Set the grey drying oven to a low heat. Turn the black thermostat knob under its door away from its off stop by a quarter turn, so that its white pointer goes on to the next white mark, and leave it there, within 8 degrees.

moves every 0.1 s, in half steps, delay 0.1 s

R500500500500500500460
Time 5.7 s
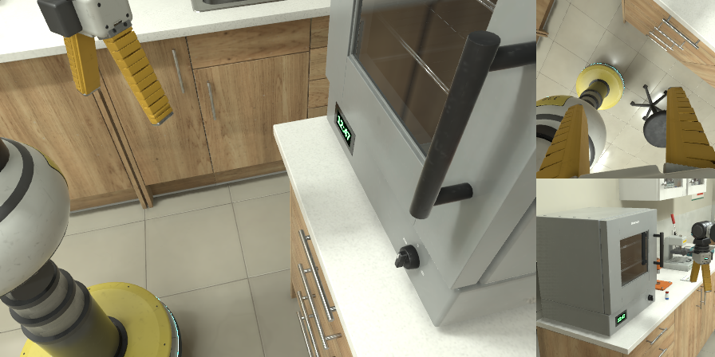C547 R447584364500600500584500446111e347475368

R508504498504502498460
R522510492508504492460
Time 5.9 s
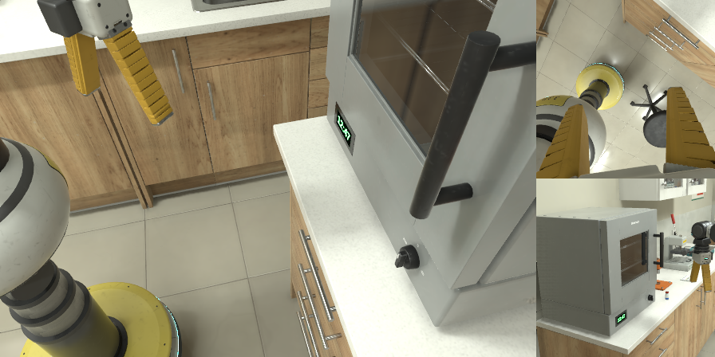C547 R447584363501600501584500446111e348475368

R540518485512506486500
R554524479516510482500
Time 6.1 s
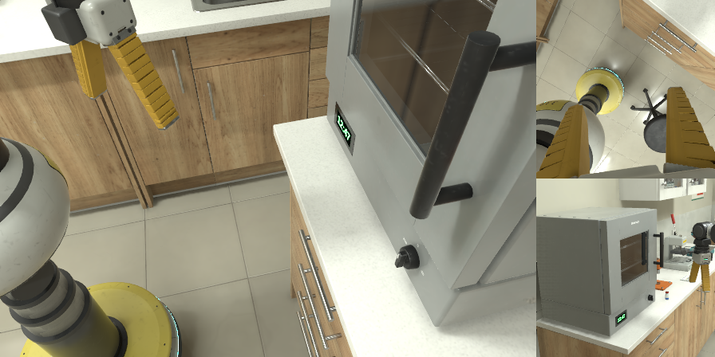C547 R451586362505600505583498444097e350475369

R569528473520512478463
R581532468519514474500
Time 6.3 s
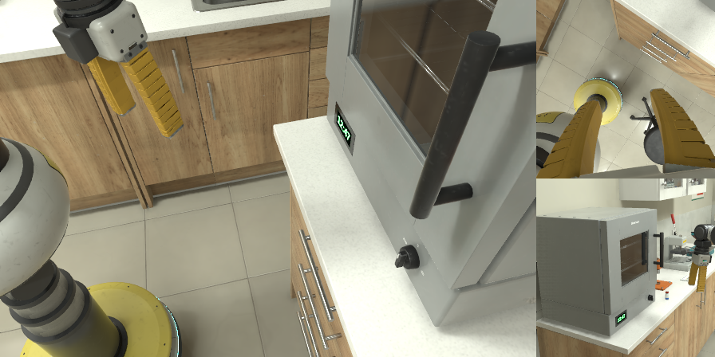C547 R458589359514598512580497440061e357474369

R585534466517516472500
R589534464515516470500
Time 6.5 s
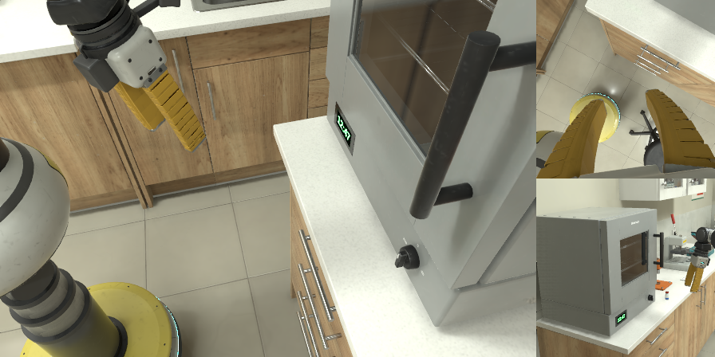C547 R468593356524595518576493435061e365474367

R593534460513516468500
R595536458511518468500
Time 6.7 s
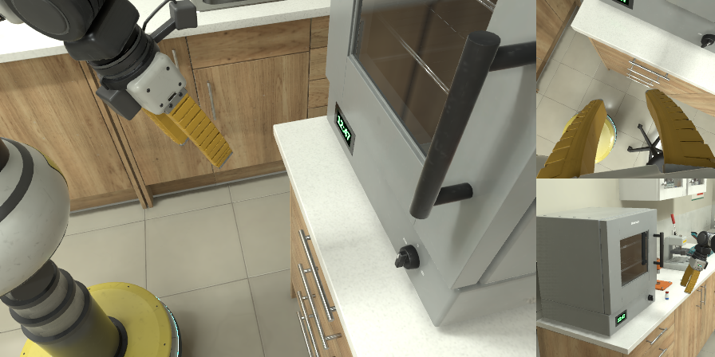C547 R478597351536591522571488430061e375475364

R593538460507518470500
R593538462505518472500
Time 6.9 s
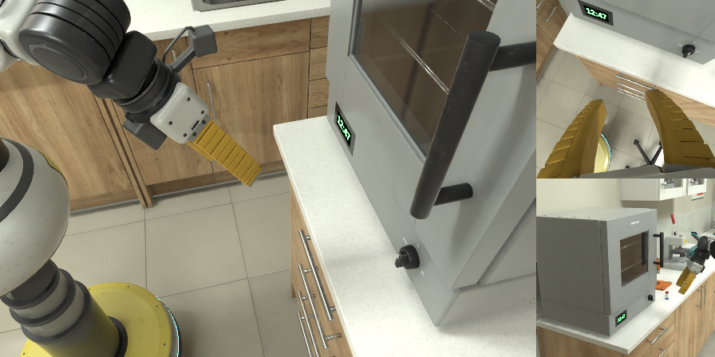C547 R488601347547585522564484425061e385477360

R595538460503520472500
R593538460501520472500
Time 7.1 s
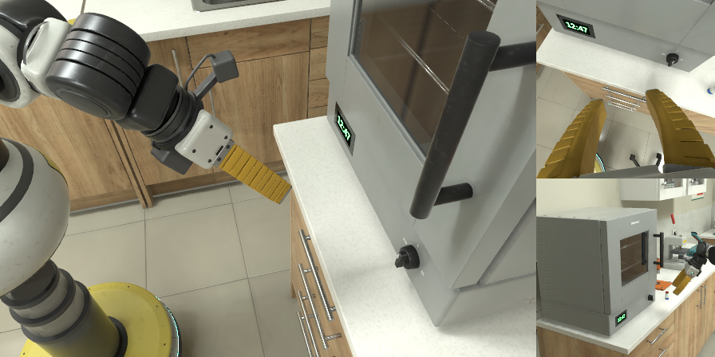C547 R498605343557580520557479421061e395480355

R593540462499522472500
R595542462499524472500
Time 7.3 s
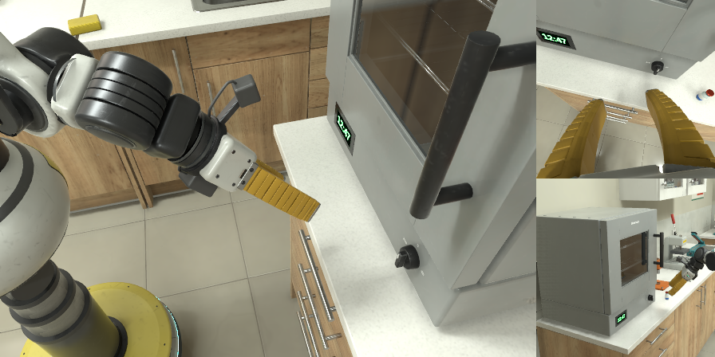C547 R506608339564575517551475418061e399483353

R589542468497524476500
R577540474496524480500
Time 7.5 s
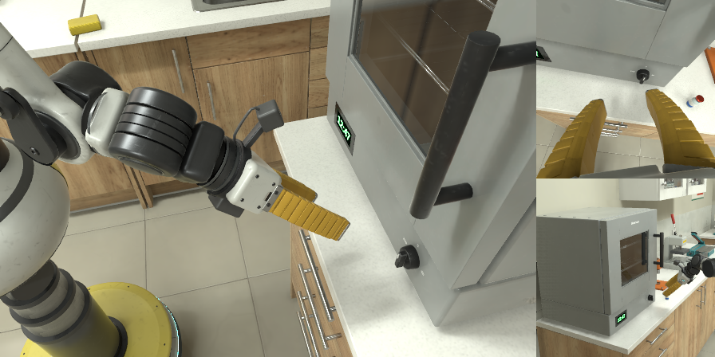C547 R518614334574567509538469413061e414492349

R564534483494522484500
R552530487494518488500
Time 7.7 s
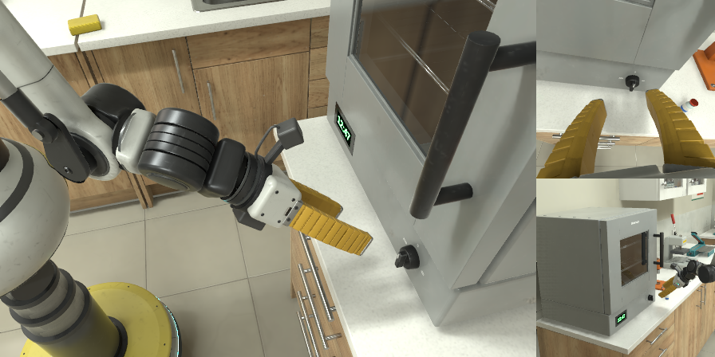C547 R524617333578563503531467411061e418494349

R536524493496514492500
R522516496498510494500
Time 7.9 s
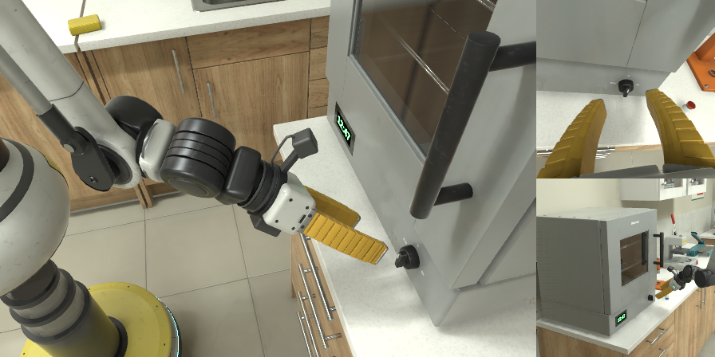C547 R529621331580559496523464410061e426501349

R510508500498506496500
hold
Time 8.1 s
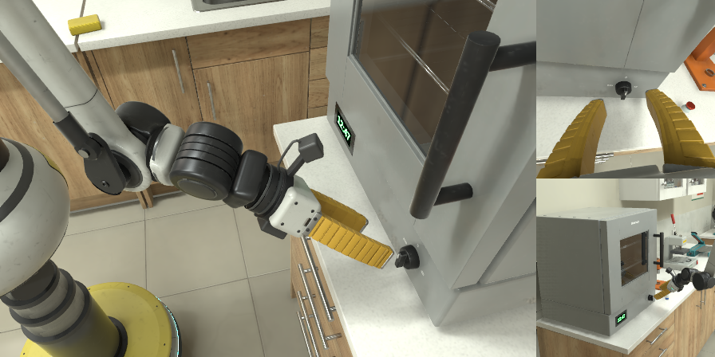C547 R531622331581558494520463409061e427502349

R500500500
hold
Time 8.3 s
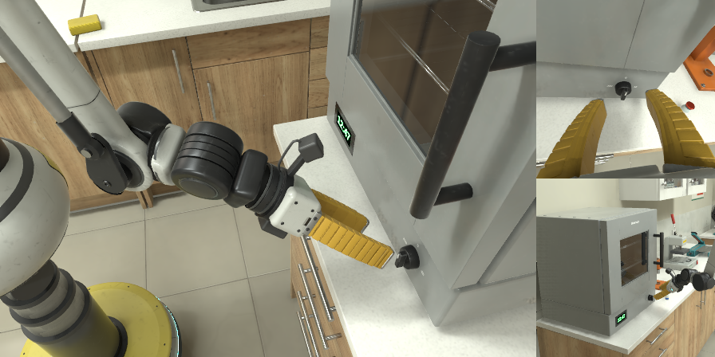C547 R531622331581558494520462409061e427502350

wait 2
R512512498
R528526497
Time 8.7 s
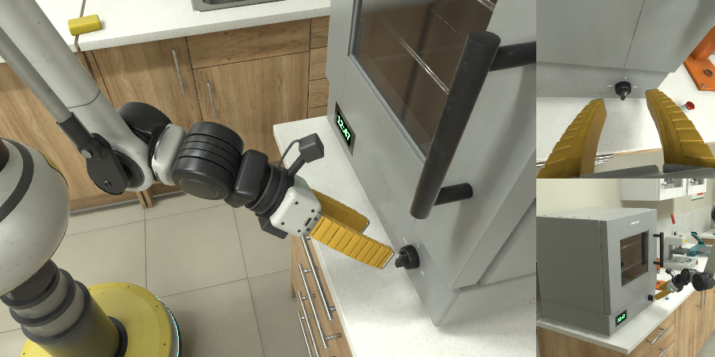C547 R531622331581558494520462409061e427502350

R540536497
R542540497
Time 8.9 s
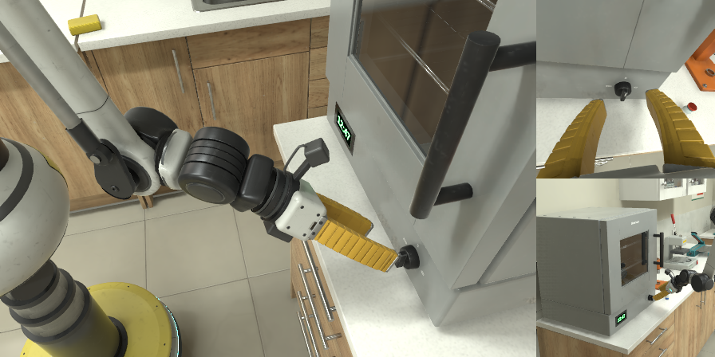C547 R535626331581558494520462410061e432507349

R540538497
R534532497
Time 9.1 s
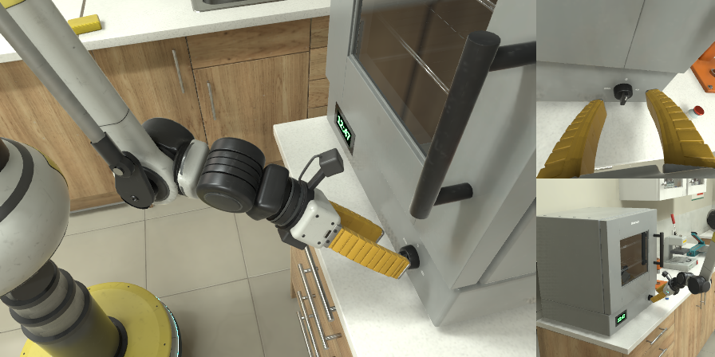C547 R539630330581558494520462410061e435512348

R526524499
R516514500
